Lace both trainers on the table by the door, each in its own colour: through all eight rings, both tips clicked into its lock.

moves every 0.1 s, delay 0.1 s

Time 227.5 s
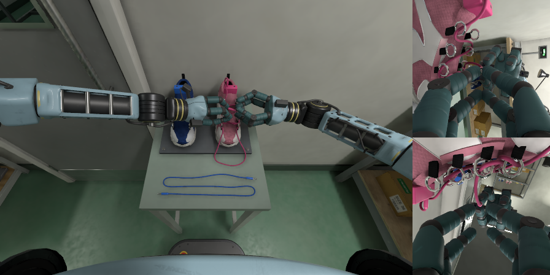C556 R530596344401500512488525404014t519485631i519515631m481515631r481485631e617570269 L520598341589537527541409490000t519508632i519492632m481495632r481507632e410543291 E500555

R492501499
R493501499
R494501499
hold
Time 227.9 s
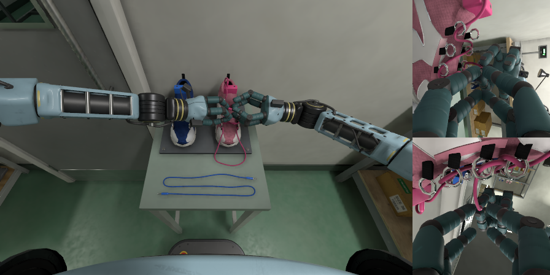C556 R528596344401500512488525404014t519485631i519515631m481515631r481485631e616571270 L520598341589537527541409490000t519508632i519492632m481495632r481507632e410543291 E500555

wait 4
R500500498 L500501497
L501501496
hold
R500500498
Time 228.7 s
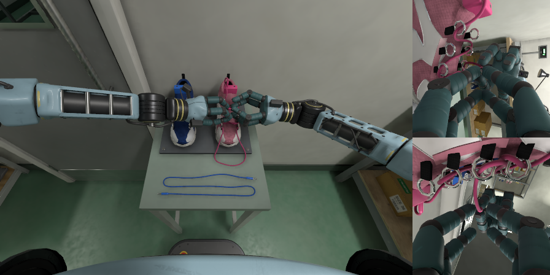C556 R527596344401500512488525404014t519485631i519515631m481515631r481485631e616571270 L520598341589537528541409490000t519508632i519492632m481495632r481507632e410544291 E500555

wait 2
R500499498499501500500t500505500i500495500m500495500r500505500
hold
R500499498t500505500i500495500m500495500r500505500
Rt500505500i500495500m500495500r500505500
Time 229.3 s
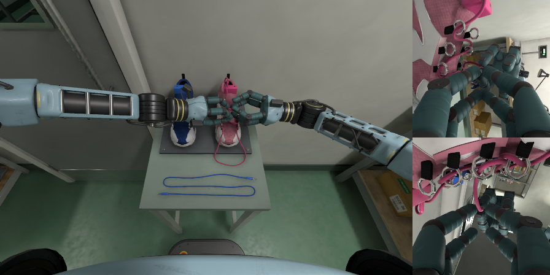C556 R528596344401500513487524404006t519489631i519511631m481512631r481489631e616571270 L520598341589537527541409490000t519508632i519492632m481495632r481507632e410544291 E500555

Rt500501500i500499500m500495500r500505500
Rm500495500r500505500
R500500498t500503499i500495498m500498499r500502499
Rt500507497i500490496m500494496r500506496
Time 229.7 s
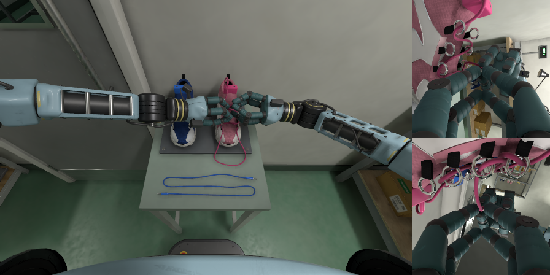C556 R528595345401500513487524404005t519490632i519511632m481508631r481493631e616571270 L520598341589537527541409490000t519508632i519492632m481495632r481507632e409544291 E500555

Rt500508497i500488495m500491495r500509495
Rt500508497i500488495 Lt500496499i500506498m500505498r500494498
Lt500499499i500502499m500502499r500498499
Lt500501500i500499500m500499500r500501500
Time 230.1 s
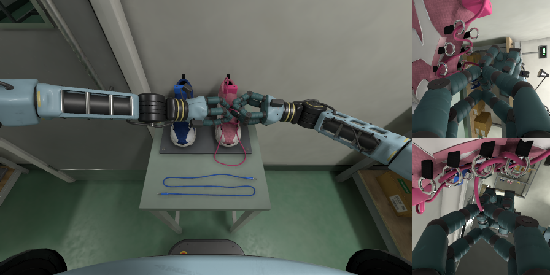C556 R528595345401500513487524404002t519492631i519510631m481506630r481494630e616571270 L520598341589537527541409490000t519508632i519492632m481495632r481507632e410544291 E500555

Lt500503500i500497500m500497500r500503500
Lt500505500i500495500m500495500r500505500
Lt500507499i500493499m500491499r500506499
Lt500504499i500496499m500493499
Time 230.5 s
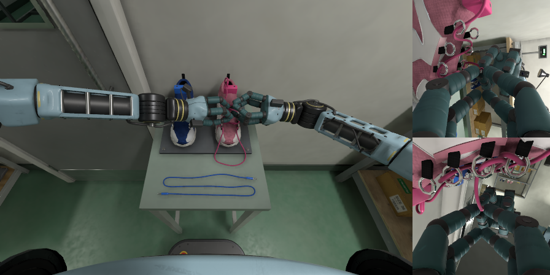C556 R528595344401500513487524404002t519492631i519510631m481506630r481494630e616571270 L520598341589537527541409490007t519512632i519488633m481491632r481511632e410544291 E500555

Lm500496499
Li500500499
hold
L499501498
L497500498
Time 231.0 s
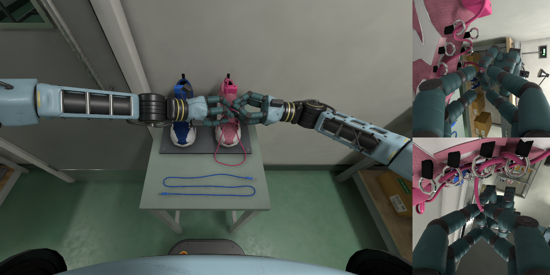C556 R528595345401500513487524404002t519492631i519510631m481506630r481494630e616571270 L520598341589537527541409490013t519515631i519486631m481486631r481514631e410544291 E500555

R499500498500501500500 L493499498
R499500499502501498500 L489498499497497499500
R499499500503502494500 L486498501494493499500
R499499501505503490500 L487501504490489499500
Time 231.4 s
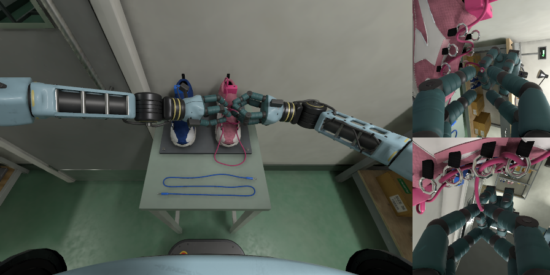C556 R528595345401501514487526404002t519492631i519510631m481506630r481494630e616571269 L517597341588537528541409492013t519515631i519486631m481486631r481514631e408542290 E500555

R499499501506504488500 L490503505487486500500
R499500501507504487500 L493505505485485500500
R499500501507504486500 L495505505484484500500
R499499502508504486500 L495505505484484499500e507503505
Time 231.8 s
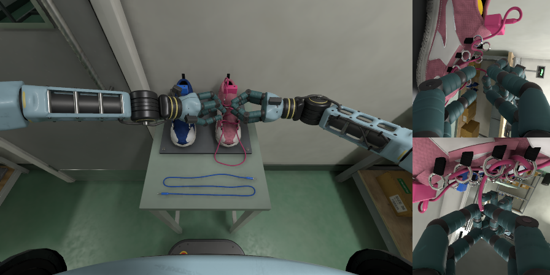C556 R527596346403516520487536407002t519492631i519510631m481506630r481494630e619566269 L513598345582543537540410516013t519515631i519486631m481486631r481514631e405545288 E500555

R499499502508504486500e499485509 L495505505484484499500e507501507
R499500502508504486500 L495505505485484500500
R499500502507504485500 L495505506485484500500
R498501501507504485500 L494505506485484500500
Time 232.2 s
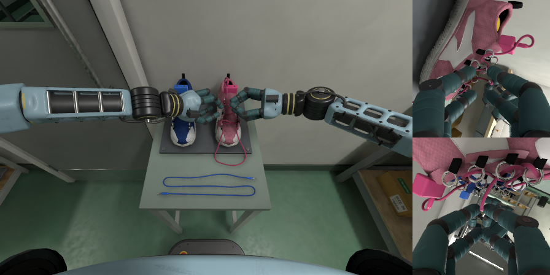C556 R527595347408530526490546412002t519492631i519510631m481506630r481494630e620559269 L511599348574550544534415540013t519515631i519486631m481486631r481514631e405547288 E500555

R498501501507504486500 L494505507485484500500
R498501501507505486500 L494505507485484500500
R499502501507505486500 L495505507485483500500
R498505501507504487500 L495506506485483500500
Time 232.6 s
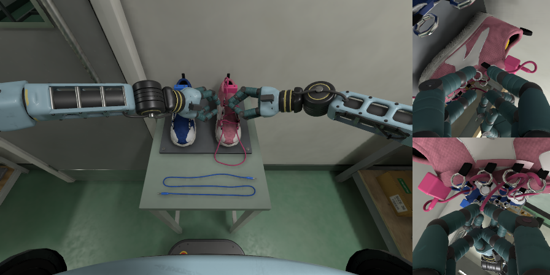C556 R527596349416542534493555417002t519492631i519510631m481506630r481494630e621553270 L508601352565559548524424561013t519515631i519486631m481486631r481514631e407547289 E500555

R498508500506503489500 L497507505485483501500
R497511499504502491500 L501511502487483503500e521500513
R498512498503501494500 L505513500488482505500e526500515
R498511498502501496500 L507514497490484505500e526501514
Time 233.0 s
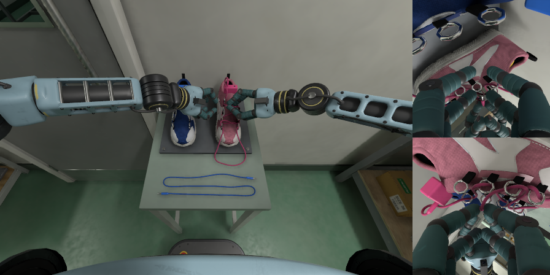C556 R527600349422549539497560420002t519492631i519510631m481506630r481494630e620548272 L508604354554568549511436576013t519515631i519486631m481486631r481514631e412547292 E500555

R499509498502501497500 L507512496492487505500
R499506497 L504508496496492503500
L502504497
R498501497500500499500
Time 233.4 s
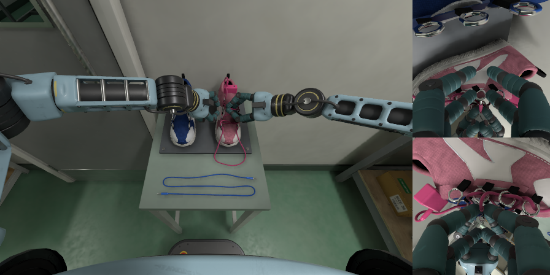C556 R526602349424550541498561421002t519492631i519510631m481506630r481494630e619547272 L510607354545574550504442582013t519515631i519486631m481486631r481514631e416547294 E500555

hold
hold
R498500498 L500502498500501499500
R496500499500501499500 L501503499
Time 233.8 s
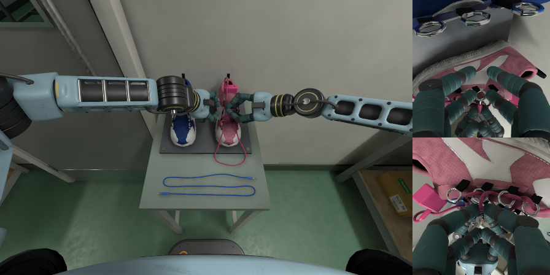C556 R526602349424550541498561421002t519492631i519510631m481506630r481494630e619547273 L510607354545574550504442581013t519515631i519486631m481486631r481514631e416547295 E500555

R492500499 L501504500499502497500
R489501500 L501505500499503497500
R488502500 L500506501500503496500
R488503500 L501506500500503496500
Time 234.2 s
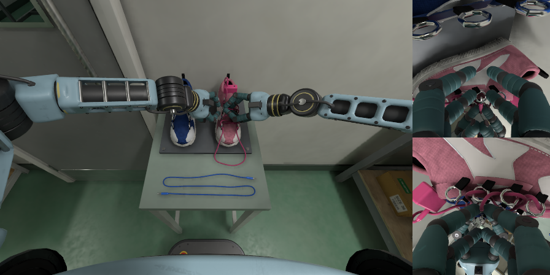C556 R523603350424551541498561421002t519492631i519510631m481506630r481494630e617545275 L511609355549573548504443582013t519515631i519486631m481486631r481514631e416548294 E500555

R489502499 L501505500500502496500
R491501499 L501504500500502497500
R494500498
R496500498 L500502498
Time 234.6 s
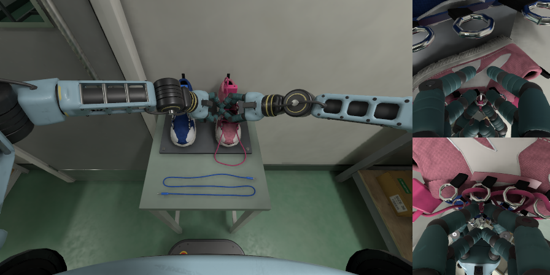C556 R521604351424551541498561421002t519492631i519510631m481506630r481494630e615544278 L511610356553571547504443582013t519515631i519486631m481486631r481514631e416550294 E500555

hold
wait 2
Lt500495500i500505500m500505500r500495500
L500501496
Lt500495500i500505500m500505500r500495500
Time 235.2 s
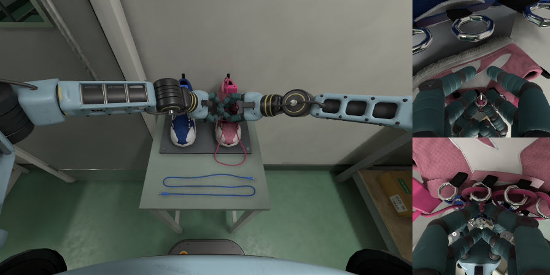C556 R520604351424551541498561421002t519492631i519510631m481506630r481494630e614544278 L511610356553570547504442582009t519512631i519487631m481488631r481513631e415550294 E500555

Lt500495500i500505500m500506500r500495500
Lt500495500i500505500m500505500r500495500
Lt500495500i500505500m500505500r500499500
Lt500499499i500503499m500505498r500495498
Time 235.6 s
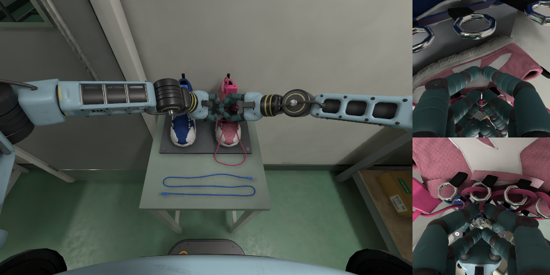C556 R520604351424551541498561421002t519492631i519510631m481506630r481494630e614544278 L511610355553570547504442582000t519507631i519493631m481492632r481509632e415550294 E500555

Lt500499499i500504498m500505497r500494497
Lt500499498i500504497
hold
hold
